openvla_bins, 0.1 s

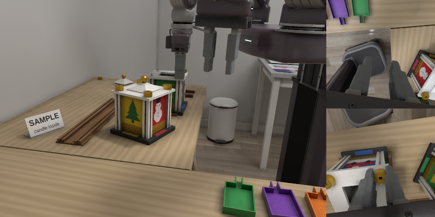R 52 -108 906, -3 95 32, -14 31 -94, 20. L 109 -82 565, -4 95 32, -90 -17 41, 32. Base. Camera 314, 3 -95 -32

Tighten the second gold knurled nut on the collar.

128 128 128 127 171 142 26 128 128 128 128 128 128 86 128 128 128
